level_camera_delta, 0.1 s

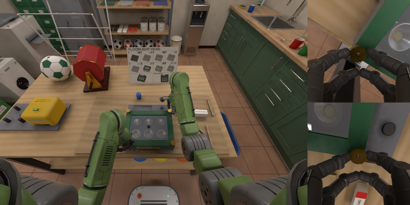R 123 659 457, 0 100 0, -20 0 98, 20, tips 17 -18 146, 18 18 146, -18 5 141, -18 -5 141. L -154 658 232, 0 100 0, 84 0 54, 26, tips 20 20 146, 18 -22 147, -18 -6 142, -18 8 142. Base. Head 0 52. Camera 779, 0 79 62, 100 0 0

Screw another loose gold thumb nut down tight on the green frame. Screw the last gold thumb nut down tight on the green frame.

R500499500500501500485t501531483i500458474m500474484r500526483 L500500499500499500509t499506500i500496500m500490502r500509502 B500500500
